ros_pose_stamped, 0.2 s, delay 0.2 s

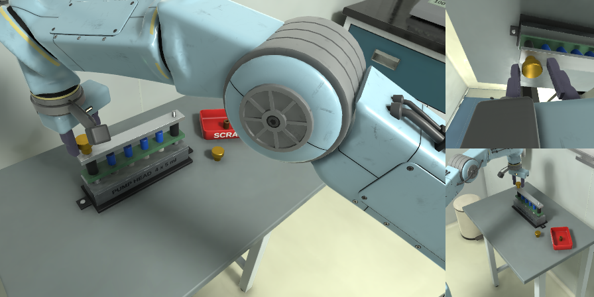R 718 252 152, 0 0 -100, 37 -93 0, 41. Camera 297 335 527, 50 -52 -69, -65 -75 8
pose: {position: {x: 0.7178, y: 0.2518, z: 0.1519}, orientation: {x: -0.982, y: -0.187, z: 0.000, w: 0.001}}
gripper: {position: 0.0407}

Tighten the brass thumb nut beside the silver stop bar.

pose: {position: {x: 0.7078, y: 0.2400, z: 0.1518}, orientation: {x: -0.805, y: -0.593, z: 0.001, w: 0.001}}
